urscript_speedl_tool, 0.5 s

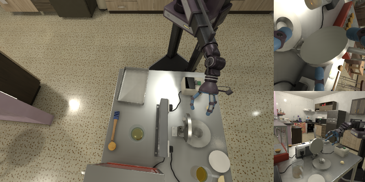R 303 699 225, -21 52 -83, -87 -49 -9, 92, tips 0 -55 147, 46 27 146, -46 27 147. Camera 922, -6 89 45, 100 7 0

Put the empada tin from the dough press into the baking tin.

speedl(in_tool([0.031, -0.014, 0.024, 0.03, 0.03, 0.08]), a=5)
rq_move(90)
set_thumb([0.000, 0.000, 0.000])
set_index([0.000, 0.000, 0.000])
set_middle([0.000, 0.000, 0.000])
